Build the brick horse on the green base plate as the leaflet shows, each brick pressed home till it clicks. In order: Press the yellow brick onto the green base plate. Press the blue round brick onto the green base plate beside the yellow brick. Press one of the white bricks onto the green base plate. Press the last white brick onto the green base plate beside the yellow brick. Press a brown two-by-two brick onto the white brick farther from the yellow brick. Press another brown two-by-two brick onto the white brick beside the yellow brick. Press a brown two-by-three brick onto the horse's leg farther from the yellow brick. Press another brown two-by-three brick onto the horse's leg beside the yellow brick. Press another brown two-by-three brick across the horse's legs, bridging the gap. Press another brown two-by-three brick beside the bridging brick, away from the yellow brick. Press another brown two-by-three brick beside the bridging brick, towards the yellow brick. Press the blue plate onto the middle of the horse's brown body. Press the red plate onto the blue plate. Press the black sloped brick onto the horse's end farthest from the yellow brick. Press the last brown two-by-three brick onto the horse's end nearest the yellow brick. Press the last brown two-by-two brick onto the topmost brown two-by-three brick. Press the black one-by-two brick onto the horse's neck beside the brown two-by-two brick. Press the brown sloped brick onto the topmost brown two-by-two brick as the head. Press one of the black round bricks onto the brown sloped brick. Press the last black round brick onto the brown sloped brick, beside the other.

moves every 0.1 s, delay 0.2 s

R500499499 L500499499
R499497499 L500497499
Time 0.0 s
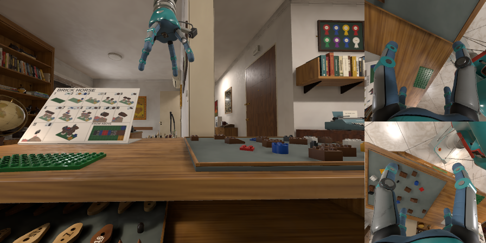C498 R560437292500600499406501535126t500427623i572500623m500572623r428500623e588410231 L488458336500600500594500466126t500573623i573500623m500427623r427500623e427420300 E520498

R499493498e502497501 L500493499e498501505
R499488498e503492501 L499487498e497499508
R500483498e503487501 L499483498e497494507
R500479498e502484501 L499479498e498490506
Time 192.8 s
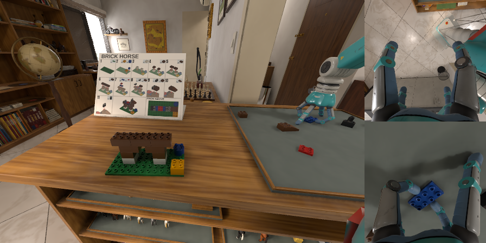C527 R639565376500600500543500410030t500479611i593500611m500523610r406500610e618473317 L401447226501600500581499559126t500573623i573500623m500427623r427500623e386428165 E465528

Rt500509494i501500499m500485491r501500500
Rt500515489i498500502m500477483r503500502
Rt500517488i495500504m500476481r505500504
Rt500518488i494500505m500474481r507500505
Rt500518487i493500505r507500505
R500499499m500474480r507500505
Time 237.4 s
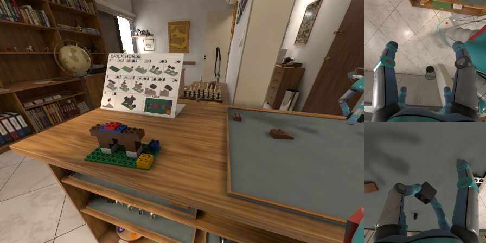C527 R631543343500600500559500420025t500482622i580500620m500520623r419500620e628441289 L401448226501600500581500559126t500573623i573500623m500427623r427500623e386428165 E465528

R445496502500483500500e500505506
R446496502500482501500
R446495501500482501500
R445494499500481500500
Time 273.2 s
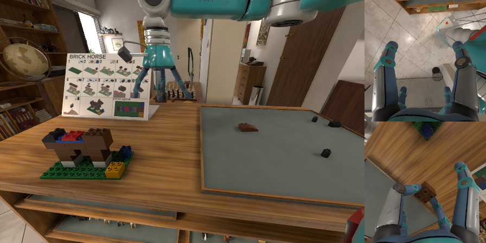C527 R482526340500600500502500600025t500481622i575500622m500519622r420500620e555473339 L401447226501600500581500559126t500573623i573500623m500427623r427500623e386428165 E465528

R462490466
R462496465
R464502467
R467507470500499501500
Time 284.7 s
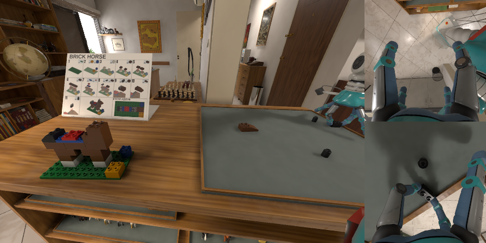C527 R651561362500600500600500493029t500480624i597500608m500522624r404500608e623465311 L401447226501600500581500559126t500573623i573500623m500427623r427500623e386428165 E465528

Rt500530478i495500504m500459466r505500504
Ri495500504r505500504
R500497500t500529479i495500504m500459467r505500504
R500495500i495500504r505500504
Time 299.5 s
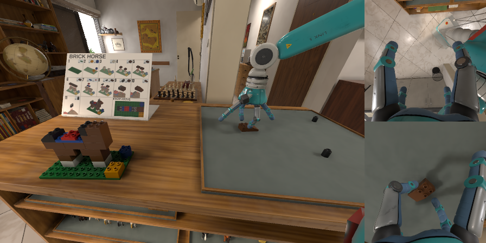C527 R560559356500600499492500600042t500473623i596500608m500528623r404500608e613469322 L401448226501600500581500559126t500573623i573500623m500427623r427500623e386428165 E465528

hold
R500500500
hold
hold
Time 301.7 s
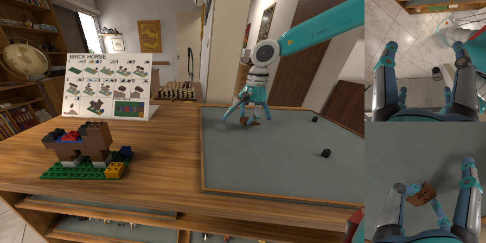C527 R558551355500600500492500600025t500481622i584500618m500519622r416500617e613466321 L401447226501600500581500559126t500573623i573500623m500427623r427500623e386428165 E465528

R455481481
R449488479500501500500i495500502r505500502
R448490480
R450487480500501500500e465511522
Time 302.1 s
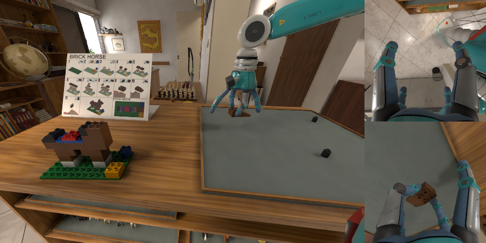C527 R540542348500600500494500600025t500481622i578500620m500519622r422500620e606468326 L401448226501600500581500559126t500573623i573500623m500427623r427500623e386428165 E465528

R451482480500501500500e462505520
R452479480500501500500
R452477480499501500500
R452475481499502501500
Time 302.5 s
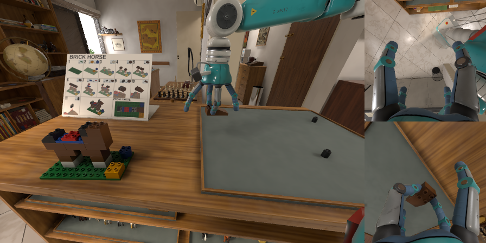C527 R518536340500600500495500600025t500481622i576500621m500519622r424500621e590472335 L401447226501600500581500559126t500573623i573500623m500427623r427500623e386428165 E465528

R454475481
R454475481500501500500
R453475480500501500500
R451478480
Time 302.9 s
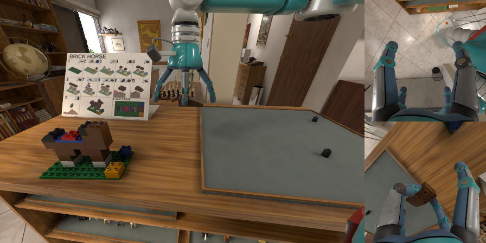C527 R497525332500600500497500600025t500481622i576500621m500519622r424500621e570471339 L401447226501600500581500559126t500573623i573500623m500427623r427500623e386428165 E465528

R451482480500501501500
R450488480500502501500
R449493479
R451499480500501500500
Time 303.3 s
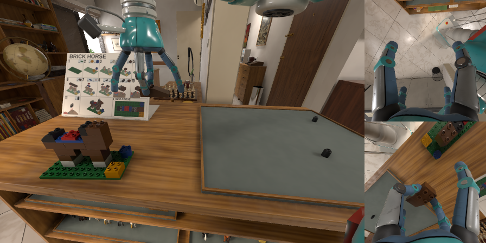C527 R476518323500600500499500600025t500481622i576500621m500519622r424500621e547469338 L401447226501600500581500559126t500573623i573500623m500427623r427500623e386428165 E465528

R455505482
R464512485
R475517489
R487517494
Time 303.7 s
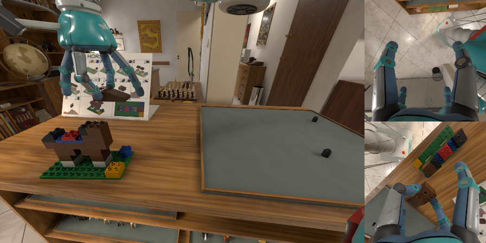C527 R458520316500600499500501600025t500481622i576500621m500519622r424500621e531470333 L401447226501600500581500559126t500573623i573500623m500427623r427500623e386428165 E465528

R496514498
R500509500
R501505500
hold
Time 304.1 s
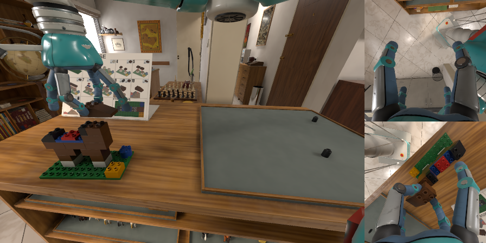C527 R453527314500600500500500600025t500481622i576500621m500519622r424500621e524474329 L401447226501600500581500559126t500573623i573500623m500427623r427500623e386428165 E465528

hold
R501499499500501500500
hold
hold
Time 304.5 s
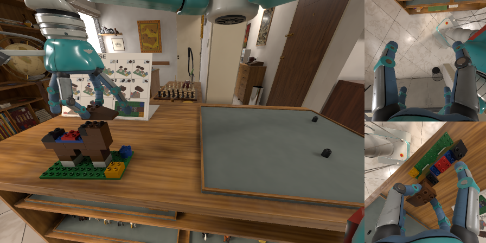C527 R453528314500600500501500600025t500481622i576500621m500519622r424500621e524475329 L401447226501600500581500559126t500573623i573500623m500427623r427500623e386428165 E465528

R500498500
hold
hold
R500502499501499499500
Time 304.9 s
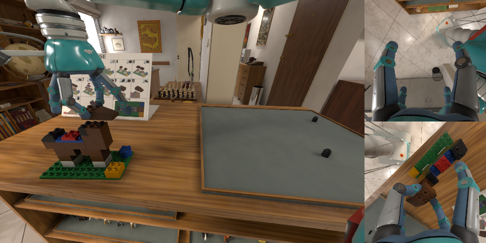C527 R453528314500600500501500600025t500481622i576500621m500519622r424500621e524475329 L401447226501600500581500559126t500573623i573500623m500427623r427500623e386428165 E465528

R499505499
R499506499501500499500
R500507499
R501505499
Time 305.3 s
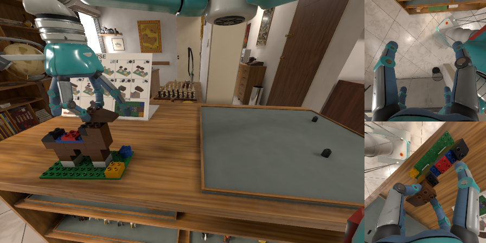C527 R453530314501600501500499600025t500481622i576500621m500519622r424500621e523475329 L401447226501600500581500559126t500573623i573500623m500427623r427500623e386428165 E465528

R501503499
hold
hold
hold
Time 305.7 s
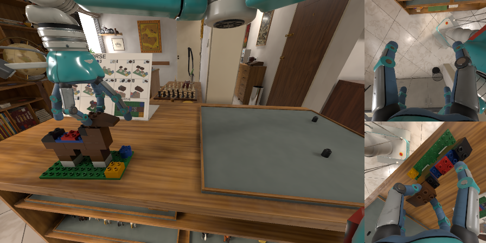C527 R453532314501600501500499600025t500481622i576500621m500519622r424500621e523476329 L401447226501600500581500559126t500573623i573500623m500427623r427500623e386428165 E465528

Rt500527482m500461468
hold
hold
R500500499
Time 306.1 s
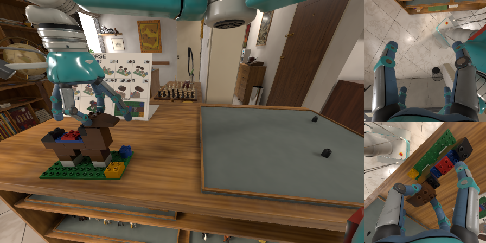C527 R453532314501600501500499600025t500481622i576500621m500519622r424500621e523476329 L401447226501600500581500559126t500573623i573500623m500427623r427500623e386428165 E465528

R500502499
R500505499
R501509499
R501511500
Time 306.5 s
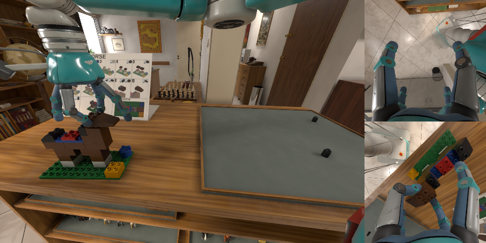C527 R453532314501600501500499600025t500481622i576500621m500519622r424500621e523476329 L401447226501600500581500559126t500573623i573500623m500427623r427500623e386428165 E465528

R500511500
hold
hold
R500504500
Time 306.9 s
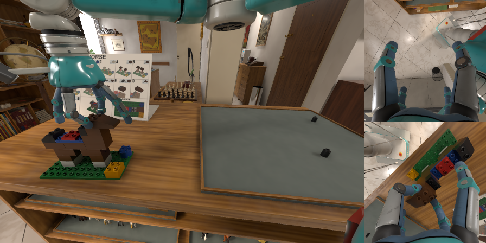C527 R452534314501600501500499600024t500482621i576500621m500520622r424500621e523477329 L401447226501600500581500559126t500573623i573500623m500427623r427500623e386428165 E465528

R500499500
R500498500
hold
hold
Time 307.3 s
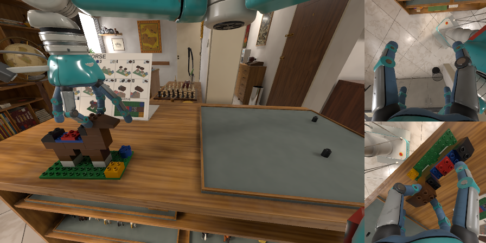C527 R453533314501600501500499600025t500481621i576500621m500519622r424500621e523477329 L401447226501600500581500559126t500573623i573500623m500427623r427500623e386428165 E465528

Rt500521488m500464474
Rt500509498i499500501m500482493r501500501
Rt500480506i498500501m500515506r502500501
Rt500458505m500542504
Rt500453501i498500501m500545502r502500501
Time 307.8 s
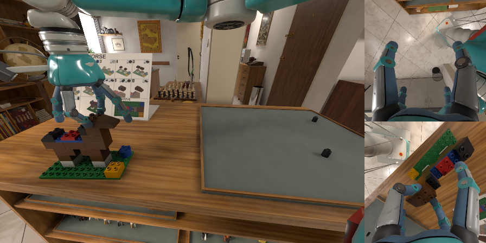C527 R453533314501600501500499600026t500480623i575500622m500520623r425500622e523477329 L401447226501600500581500559126t500573623i573500623m500427623r427500623e386428165 E465528

Rt500465497m500537498
R501499499t500481495m500524495
Rt500492497
Rt500496498
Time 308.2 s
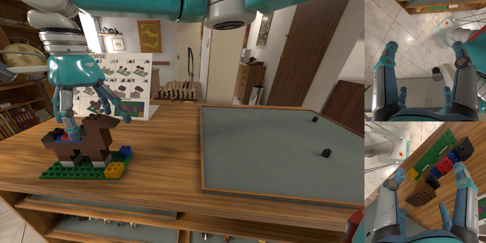C527 R453533314501600501500499600115t500433625i573500623m500562626r427500623e523477329 L401447226501600500581500559126t500573623i573500623m500427623r427500623e386428165 E465528

R500496500t500508500i492500501m500495499r509500501
R501492500t500514499i487500500m500489499r513500500
R501484499t500512500i488500500r512500500
R503476499t500508499i490500499m500490499r510500499
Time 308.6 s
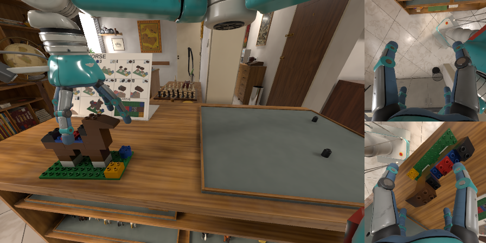C527 R453533314501600501500499600122t500432624i569500624m500568624r431500624e523476329 L401447226501600500581500559126t500573623i573500623m500427623r427500623e386428165 E465528

R512472503500502500500t500505500i489500500m500489500r511500500
R529473509500505500500t500504500i488500500m500488500r512500500
R544479513500508500500t500504500i488500500m500488500r512500500
R551487515500509500500t500506500i488500500m500488500r512500500
